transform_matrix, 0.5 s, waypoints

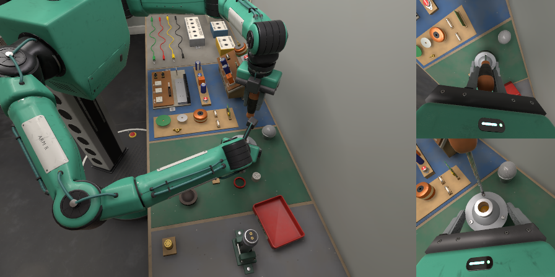R 673 -89 852, 1 70 -72, 100 -2 -1, 98. L 675 -44 1012, 0 1 -100, 99 -16 0, 29. Base. Camera 709 -579 1497, -19 59 -78, 95 32 0
right matrix: 0.021 1.000 0.011 0.673 0.716 -0.023 0.698 -0.089 0.698 -0.006 -0.716 0.852; gripper: 0.098
left matrix: 0.164 0.986 -0.002 0.675 0.986 -0.164 0.010 -0.044 0.009 -0.003 -1.000 1.012; gripper: 0.029
base: 0.000 0.000 0.000

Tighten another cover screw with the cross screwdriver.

right matrix: 0.020 1.000 0.012 0.673 0.713 -0.023 0.701 -0.088 0.701 -0.006 -0.713 0.853; gripper: 0.088
left matrix: 0.644 0.765 0.001 0.674 0.765 -0.644 0.008 -0.043 0.006 -0.004 -1.000 1.006; gripper: 0.000
